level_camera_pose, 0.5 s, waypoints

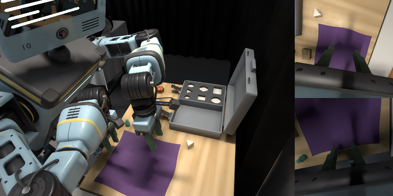R -167 595 472, 14 99 -7, -34 -1 -94, 36. L -6 516 421, 19 98 -7, -36 0 -93, 51. Base. Camera 667, -4 63 77, 100 7 0
R458649368514599493466499406036 L498629355519598493464500407051 B500500500

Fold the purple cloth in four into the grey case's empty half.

L506649349527596490464500407036
